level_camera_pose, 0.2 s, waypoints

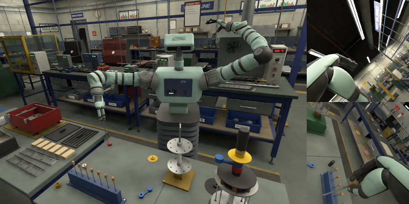R -272 399 770, -1 100 0, 19 0 -98, 6, tips 13 29 104, 20 46 105, 6 49 106. L 398 21 1313, -69 50 52, 38 87 -33, 81, tips 13 10 103, 18 -89 104, 3 -90 105. Base. Camera 812, -2 39 92, 100 4 0
R432600443499600500519500402006t500500500i500500500m500500500 L600505578431550552538587467081t500500500i500500500m500500500 B500500500

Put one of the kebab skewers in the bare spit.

R446599443501600500526500403000t500504499i500499500m500498499
